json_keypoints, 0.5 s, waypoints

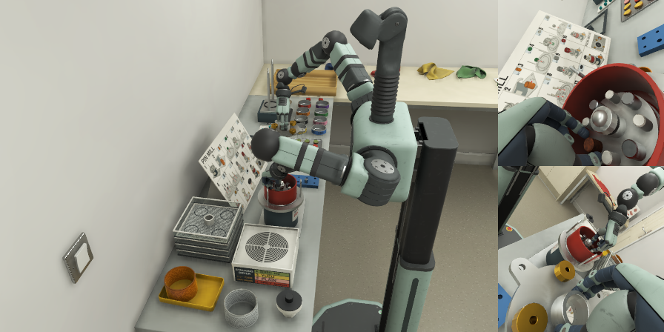R 390 -445 271, 0 0 -100, -1 100 0, 35, tips 13 15 104, 20 62 105, 6 63 105, -9 36 47. L 394 -121 170, 0 1 -100, -70 72 1, 11, tips 12 -22 104, 13 -56 105, 5 -37 62, -8 -34 55. Base. Camera 187 1135 1118, 19 -81 -55, -98 -19 -5
{"right": {"points": [389.5, -445.3, 391.4, 390.0, -472.2, 271.3, 389.3, -417.4, 271.5], "thumb": [12.8, 15.2, 104.3], "index": [19.7, 62.2, 105.4], "middle": [5.7, 63.1, 104.8], "ring": [-9.1, 36.1, 46.7]}, "left": {"points": [394.2, -122.5, 290.0, 383.2, -109.7, 170.2, 405.0, -132.2, 169.9], "thumb": [12.5, -22.3, 104.1], "index": [12.8, -55.8, 105.2], "middle": [5.3, -36.6, 62.4], "ring": [-8.2, -34.0, 55.5]}, "base": [0.0, 0.0, 0.000]}

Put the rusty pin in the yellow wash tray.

{"right": {"points": [389.5, -445.1, 392.9, 390.0, -464.4, 272.8, 389.5, -424.6, 273.0], "thumb": [15.9, 45.4, 94.3], "index": [17.2, 46.1, 101.4], "middle": [5.2, 47.9, 99.2], "ring": [-9.1, 36.2, 46.7]}, "left": {"points": [394.2, -121.7, 290.2, 386.2, -112.3, 170.3, 402.1, -128.6, 170.1], "thumb": [12.5, -27.8, 104.1], "index": [13.3, -48.3, 105.4], "middle": [5.2, -36.6, 62.4], "ring": [-8.2, -33.9, 54.7]}, "base": [0.1, -0.1, 0.000]}
